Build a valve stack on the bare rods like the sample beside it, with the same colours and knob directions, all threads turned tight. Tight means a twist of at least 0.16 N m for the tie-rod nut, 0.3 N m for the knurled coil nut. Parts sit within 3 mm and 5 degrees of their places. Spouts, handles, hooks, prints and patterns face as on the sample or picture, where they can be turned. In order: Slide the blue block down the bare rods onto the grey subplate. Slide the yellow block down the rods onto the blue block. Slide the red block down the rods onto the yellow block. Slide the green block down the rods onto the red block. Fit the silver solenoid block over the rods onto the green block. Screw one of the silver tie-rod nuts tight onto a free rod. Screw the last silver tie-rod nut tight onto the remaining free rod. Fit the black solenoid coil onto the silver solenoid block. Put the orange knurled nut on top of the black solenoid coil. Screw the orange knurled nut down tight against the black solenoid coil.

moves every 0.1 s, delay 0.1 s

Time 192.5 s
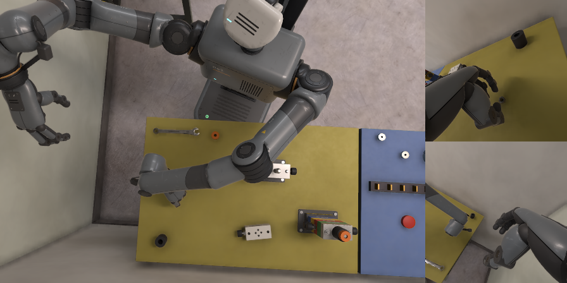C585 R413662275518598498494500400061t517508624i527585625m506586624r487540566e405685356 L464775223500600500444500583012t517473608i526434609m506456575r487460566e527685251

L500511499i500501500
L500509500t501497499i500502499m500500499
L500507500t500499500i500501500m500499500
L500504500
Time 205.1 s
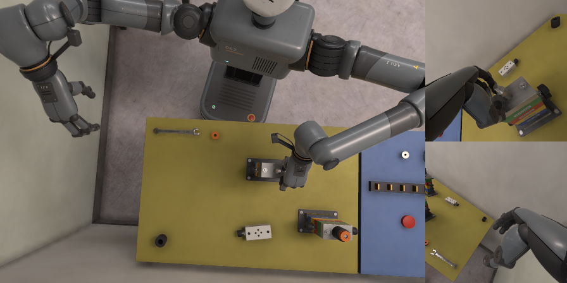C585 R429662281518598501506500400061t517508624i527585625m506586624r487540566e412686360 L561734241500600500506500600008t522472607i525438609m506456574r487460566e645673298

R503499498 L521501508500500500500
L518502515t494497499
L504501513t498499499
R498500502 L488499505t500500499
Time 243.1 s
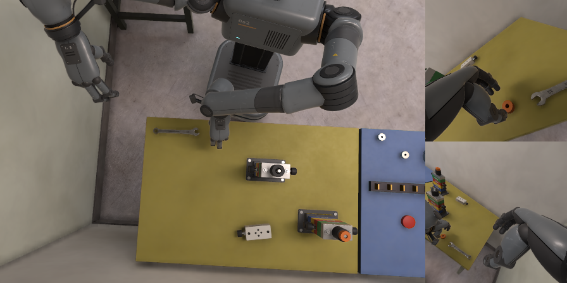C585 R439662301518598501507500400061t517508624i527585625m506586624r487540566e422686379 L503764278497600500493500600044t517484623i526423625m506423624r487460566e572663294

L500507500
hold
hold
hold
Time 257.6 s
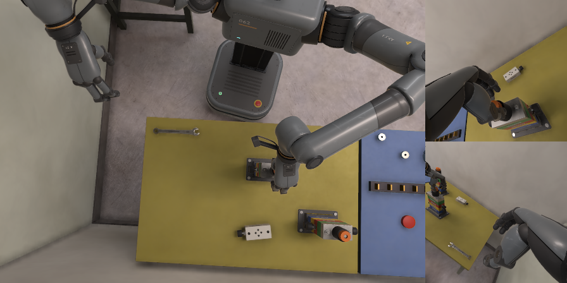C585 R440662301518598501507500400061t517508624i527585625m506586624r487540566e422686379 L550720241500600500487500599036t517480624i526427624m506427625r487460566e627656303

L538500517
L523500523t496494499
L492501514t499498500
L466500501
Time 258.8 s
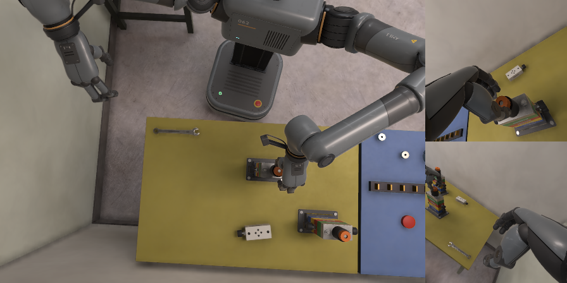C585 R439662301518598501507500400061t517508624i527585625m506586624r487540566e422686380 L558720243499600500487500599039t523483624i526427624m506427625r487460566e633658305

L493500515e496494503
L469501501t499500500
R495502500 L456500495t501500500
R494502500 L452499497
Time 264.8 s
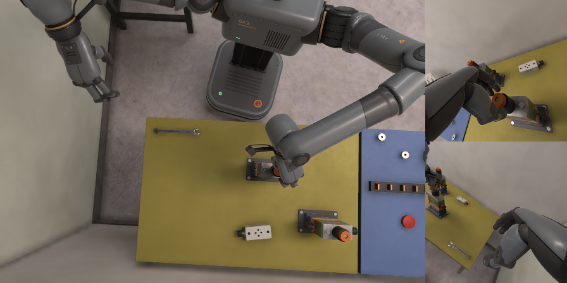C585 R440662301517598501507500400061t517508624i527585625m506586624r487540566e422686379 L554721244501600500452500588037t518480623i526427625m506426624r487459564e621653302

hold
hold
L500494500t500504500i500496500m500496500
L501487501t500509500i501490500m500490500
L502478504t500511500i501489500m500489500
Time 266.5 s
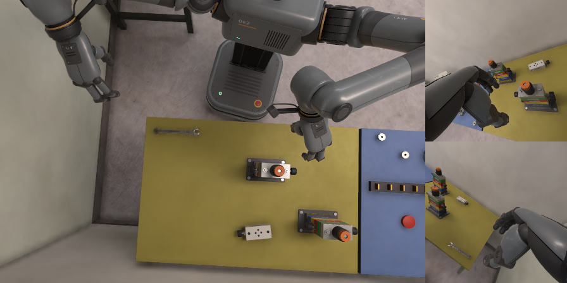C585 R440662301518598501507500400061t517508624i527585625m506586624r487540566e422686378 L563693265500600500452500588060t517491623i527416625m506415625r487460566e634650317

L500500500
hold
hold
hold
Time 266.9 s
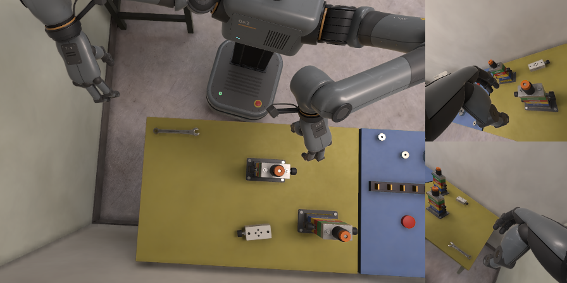C585 R440662300517598501507500400061t517508624i527585625m506586624r487540566e422686378 L563693265500600500452500588060t517491623i527416625m506415625r487460566e634650317

hold
hold
hold
hold
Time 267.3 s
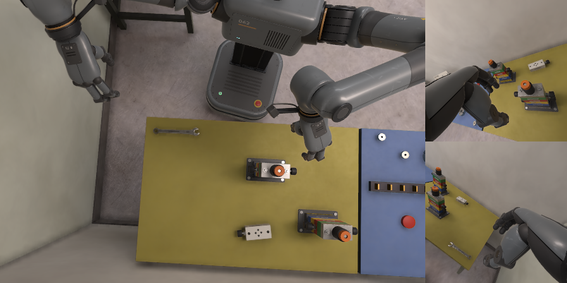C585 R440662301517598501507500400061t517508624i527585625m506586624r487540566e422686378 L563693265500600500452500588060t517491623i527416625m506415625r487460566e634650316

done
